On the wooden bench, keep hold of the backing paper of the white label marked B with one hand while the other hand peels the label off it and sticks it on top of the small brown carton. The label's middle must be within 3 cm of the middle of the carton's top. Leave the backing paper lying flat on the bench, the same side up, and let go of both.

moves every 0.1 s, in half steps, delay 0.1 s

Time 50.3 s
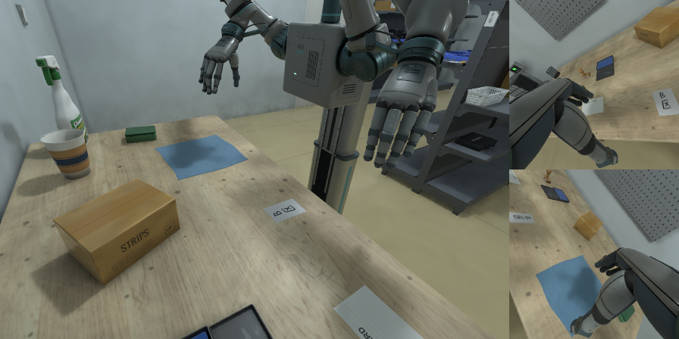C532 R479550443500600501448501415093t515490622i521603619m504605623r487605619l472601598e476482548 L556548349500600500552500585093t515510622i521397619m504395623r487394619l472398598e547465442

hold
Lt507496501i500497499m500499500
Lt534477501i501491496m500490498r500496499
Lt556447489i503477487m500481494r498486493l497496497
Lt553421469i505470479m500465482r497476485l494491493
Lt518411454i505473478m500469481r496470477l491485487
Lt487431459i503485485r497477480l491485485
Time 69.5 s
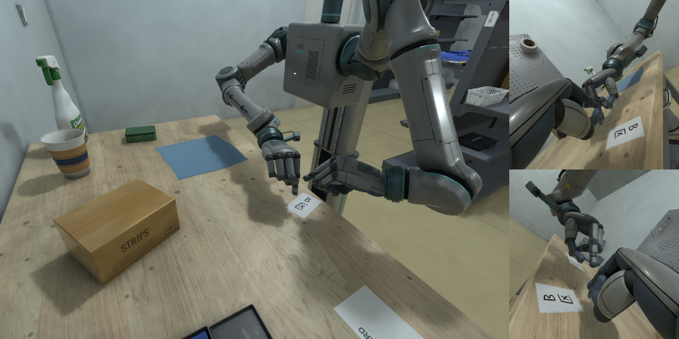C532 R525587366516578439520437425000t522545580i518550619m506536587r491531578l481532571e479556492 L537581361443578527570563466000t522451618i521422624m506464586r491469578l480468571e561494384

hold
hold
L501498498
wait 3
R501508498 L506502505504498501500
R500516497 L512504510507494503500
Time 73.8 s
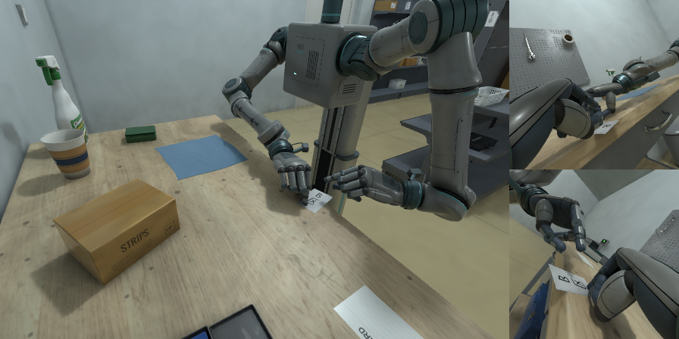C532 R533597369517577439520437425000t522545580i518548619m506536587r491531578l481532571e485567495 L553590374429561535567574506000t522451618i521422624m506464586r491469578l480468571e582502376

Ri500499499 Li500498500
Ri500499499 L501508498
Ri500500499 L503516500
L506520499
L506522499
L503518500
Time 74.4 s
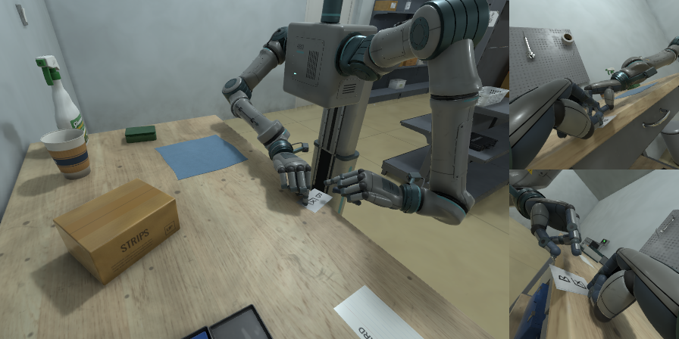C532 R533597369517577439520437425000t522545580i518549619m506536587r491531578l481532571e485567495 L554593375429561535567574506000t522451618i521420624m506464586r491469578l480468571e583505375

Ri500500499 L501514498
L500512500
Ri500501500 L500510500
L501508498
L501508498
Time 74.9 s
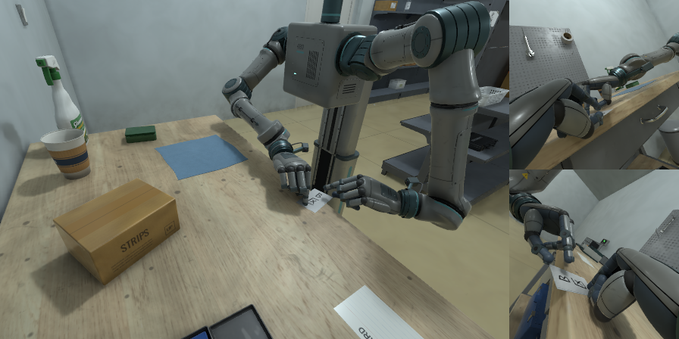C532 R533597369517577439520437425000t522545580i518549619m506536587r491531578l481532571e485567495 L554597375429561536566574506000t522451618i521420624m506464586r491469578l480468571e584508374

L498508499
L498506499
L498506499
L498506499
Lt500501501
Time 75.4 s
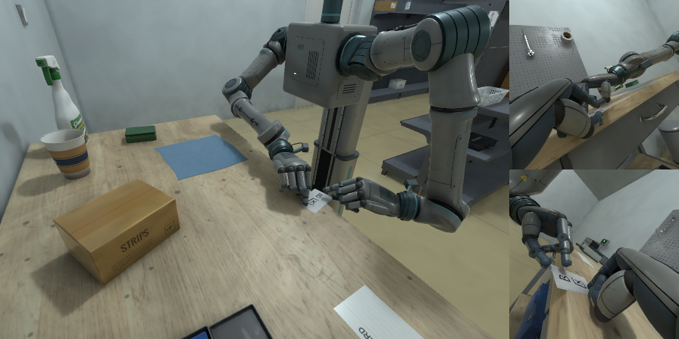C532 R533597369517577439520437425000t522545580i518550619m506536587r491531578l481532571e485567495 L554598375429561536567574506000t522451618i521420624m506464586r491469578l480468571e584510374

hold
Lt500501500
hold
Lt500500499
Ri500499499 L498504496t500499500
L497504495
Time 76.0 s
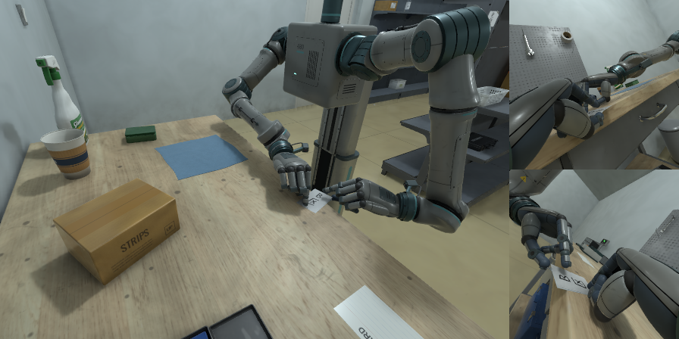C532 R533597369517577439520437425000t522545580i518550619m506536587r491531578l481532571e485567495 L554599375429561535567574506000t522452618i521420624m506464586r491469578l480468571e584510374

L495504496
Ri499503501 L493500499
Ri499504501 L493498499
Ri499503501 L493494499
Ri500495498 L496494499t500500499
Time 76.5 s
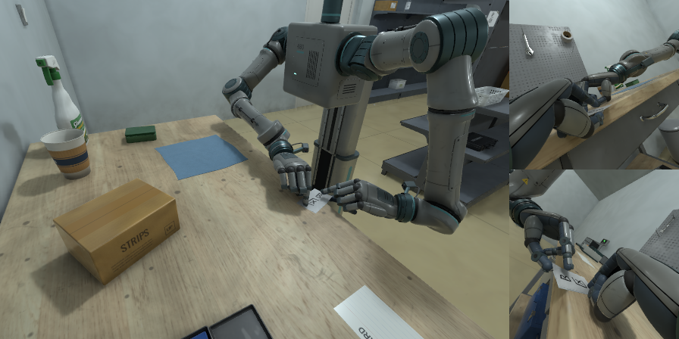C532 R533597369517578439520437425000t522545580i517552620m506536587r491531578l481532571e485567495 L552599374429561535567574506000t522452619i521420624m506464586r491469578l480468571e584510374

Ri501492497 L496494499t500499498
Ri501491497
Ri501490496 L498498499t500497498
Ri502490496 Lt500496498
Ri502489496 Lt500496499
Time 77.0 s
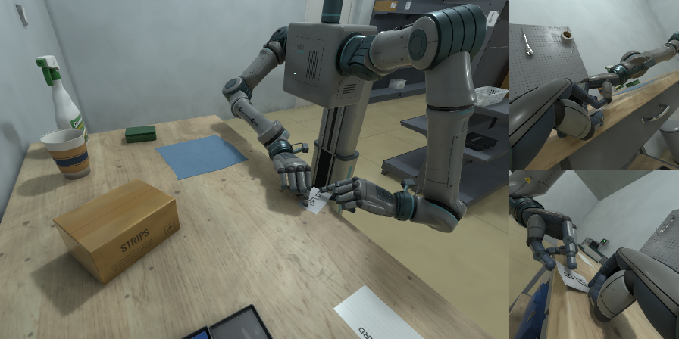C532 R533597369517577439520437425000t522545580i517552620m506536587r491531578l481532571e485567495 L551598374429561536567574506000t522452618i521420624m506464586r491469578l480468571e583509374

Ri502488495 Lt501495499
Ri502488495 L500504500t501495499
Ri502487494 L500506500t501495499
Ri502490496 L500508500t501497499
Ri501490495 L500508500t500499499
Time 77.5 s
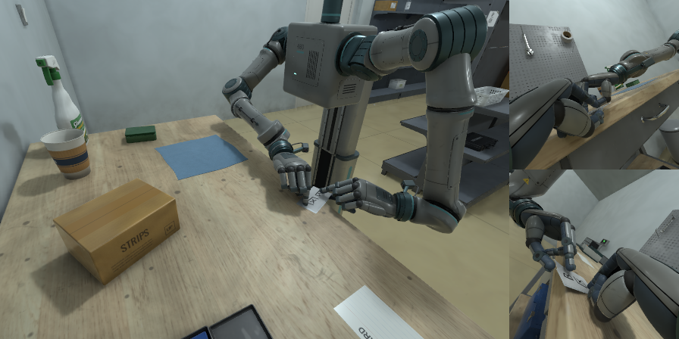C532 R533597369517577439520437425000t522545580i518549619m506536587r491531578l481532571e485567494 L552598374429561535567574506000t524450618i521420624m506464586r491469578l480468571e583510374

Ri499490495 L503508500t500500499
R500508500i502490495 L504506498t500502499
Ri501494497 L507502498t498503501
Ri501495497 L507498498
L504496498t498501501
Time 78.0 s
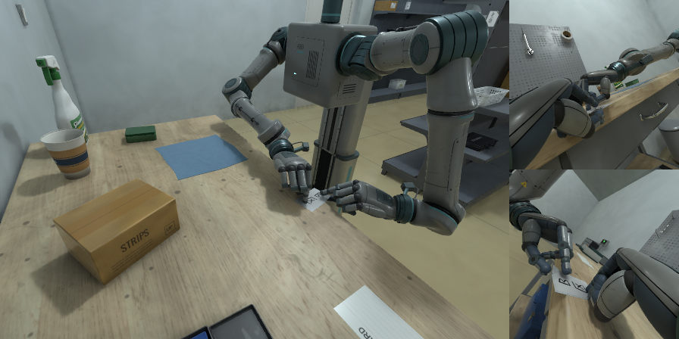C532 R534596369517577439520437425000t522545580i519541615m506536587r491531578l481532571e485567495 L552600374429561535567574506000t524451617i521420624m506464586r491469578l480468571e584511373

Ri501496498 L501496498
hold
hold
L500500497
Ri501497498
hold
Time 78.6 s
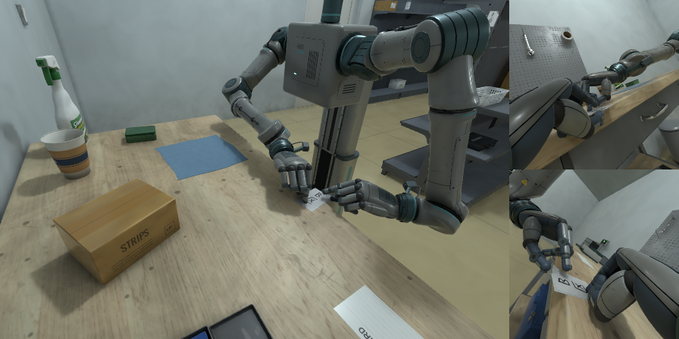C532 R534596369517577439520437425000t522545580i519541615m506536587r491531578l481532571e485567495 L553599374429561535567574506000t522452618i521420624m506464586r491469578l480468571e584510374

Ri501497499
hold
L498502499
Ri501497498
hold
Ri501497498
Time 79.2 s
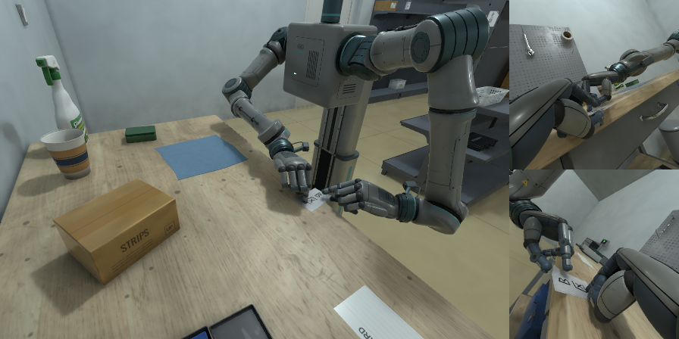C532 R534597369517577439520437425000t521544580i519542616m506536587r491531578l481532571e485567495 L553599374429561535567574506000t522452618i521420624m506464586r491469578l480468571e584510374

Ri500499499
L498500499
L497498500
Ri500498499 L494498501
L492498501
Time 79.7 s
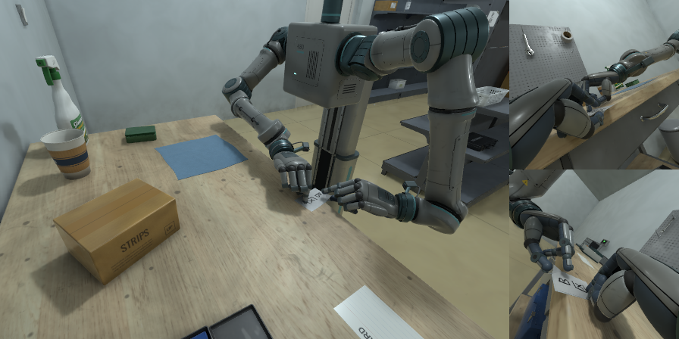C532 R534597369517577439520437425000t522545580i519542615m506536587r491531578l481532571e485567495 L553599374429561535567574506000t522452618i521420624m506464586r491469578l480468571e584510374

Ri500497499 L490498500
L491496498
hold
hold
hold
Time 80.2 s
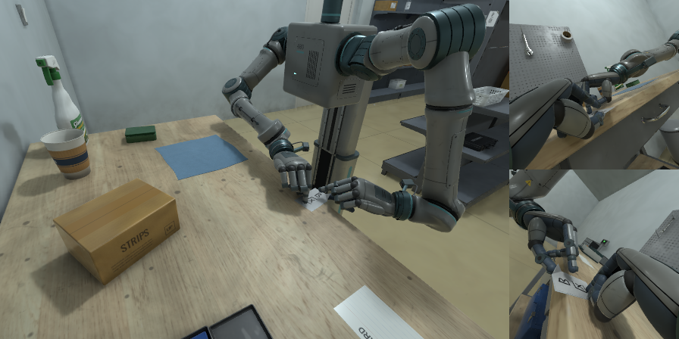C532 R534597369517577439520437425000t522545580i519542616m506536587r491531578l481532571e485567495 L551598374429561535567574506000t522452618i521420624m506464586r491469578l480468571e583509374

Li500508500
Ri500498499 Li501514499
Li501514499
Li500514498
Ri500499499 Li500510498
Li499509498
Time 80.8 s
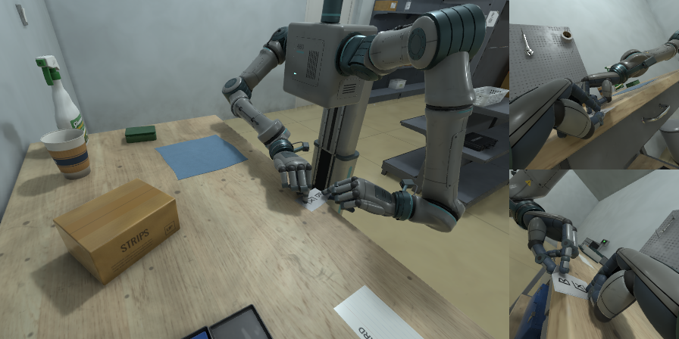C532 R534597369517577439520437425000t522545580i519542616m506536587r491531578l481532571e485567495 L551598374429561535567574506000t522452618i522435623m506464586r491469578l480468571e583509374

Li499509498
Lt499498500i499507498
Lt499497499
Lt499495498
Ri500498499 Lt499494497
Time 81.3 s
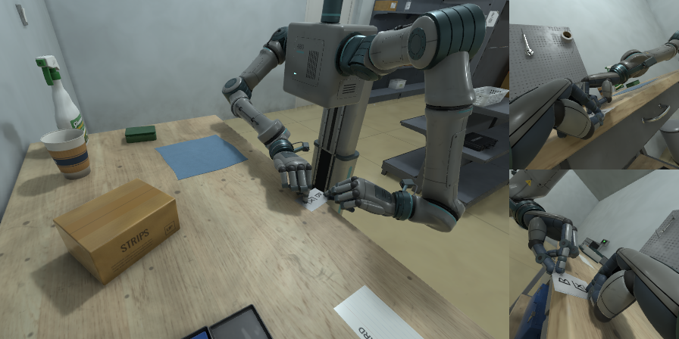C532 R534597369517577439520437425000t522545580i519542616m506536587r491531578l481532571e485567495 L551598374429561535567574506000t522453619i521441622m506464586r491469578l480468571e583509374

Lt500494496
Ri500497499 Lt501494496
hold
Ri501497498
Ri501497498
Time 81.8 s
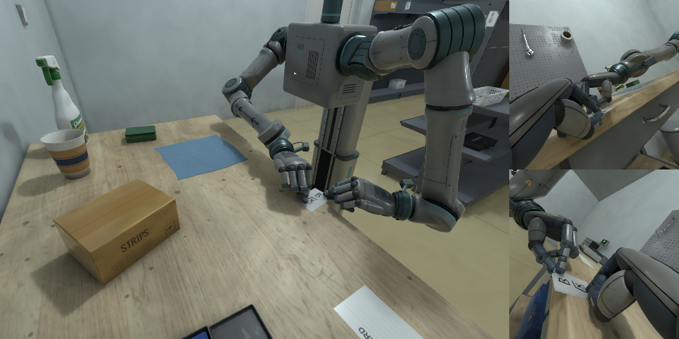C532 R534597369517577439520437425000t522545580i519542616m506536587r491531578l481532571e485567495 L551598374429561535567574506000t522451618i521440622m506464586r491469578l480468571e583509374

hold
Ri499495498
hold
Ri498495498
Ri500496498 L497500497
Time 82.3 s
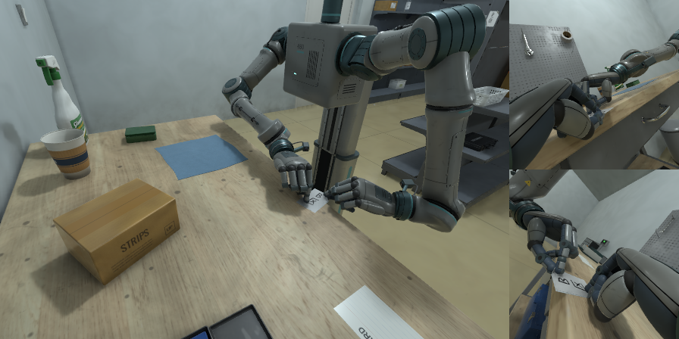C532 R534596369517577439520437425000t522545580i521541616m506536587r491531578l481532571e485567495 L551598374429561535567574506000t522451617i521440622m506464586r491469578l480468571e583509374

Ri500495497
L498498499
L498494499
Ri501496498 L498492499
L498490499
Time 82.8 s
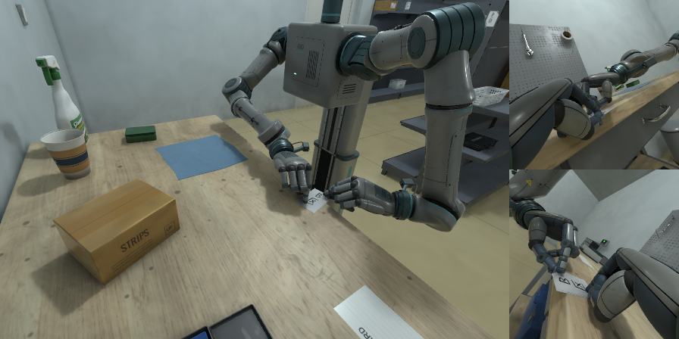C532 R534596369517577439520437425000t522545580i519541616m506536587r491531578l481532571e485567495 L551597374429561535567574506000t522452618i521441622m506464586r491469578l480468571e582508374

Ri501496498 L498488499
L498488499
Ri501496498 L498488499
L498490499
R498510499 L498492499
